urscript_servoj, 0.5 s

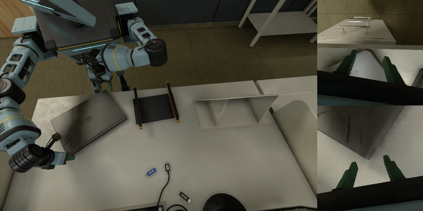R joints 130 20 -100 44 106 -93 48, 673 -231 44, -16 7 -98, 42 91 0, 60. L joints 136 14 -98 132 84 -80 95, 336 8 45, 16 -7 -99, 41 91 0, 60. Torso joints 254. Base. Camera 916 137 774, -45 17 -88, 32 95 2
servoj([2.2616, 0.3537, -1.7415, 0.7697, 1.8453, -1.6234, 0.8422]) # right
rq_move(117) # right
servoj([2.3819, 0.2465, -1.7093, 2.3101, 1.4629, -1.4014, 1.6521]) # left
rq_move(116) # left
set_torso([0.254])
set_base([0.000, 0.000, 0.0000])

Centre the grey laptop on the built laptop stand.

servoj([2.2387, 0.4168, -1.7815, 0.9217, 1.8535, -1.5420, 0.9166]) # right
servoj([2.3194, 0.2182, -1.7768, 2.2769, 1.3578, -1.3736, 1.6637]) # left
set_base([0.000, 0.000, -0.0001])
